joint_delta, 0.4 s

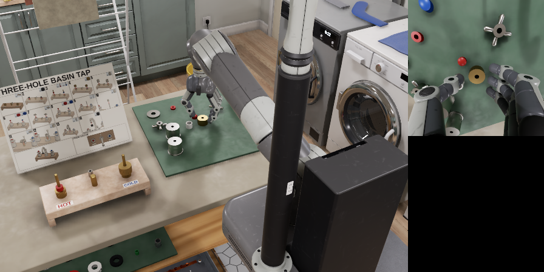R joints -13 58 -33 70 12 72 83, 742 -66 59, 0 0 -100, -59 -80 0, 52, tips 0 -39 176, 30 36 178, 0 36 178, -30 36 178. Torso joints 814. Base. Camera -552 558 1054, 71 -35 -61, -45 -89 -2

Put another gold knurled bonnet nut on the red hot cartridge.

R503520507502517473505501t500500500i500500500m500500500r500501500 B500500500
